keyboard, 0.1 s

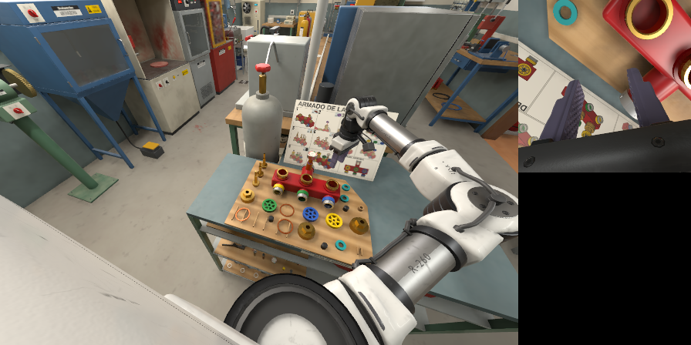R 309 465 504, 0 100 -1, -81 0 -58, 45. Base. Camera 606, 0 72 69, 100 0 0

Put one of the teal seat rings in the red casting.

> d17 f14 s8
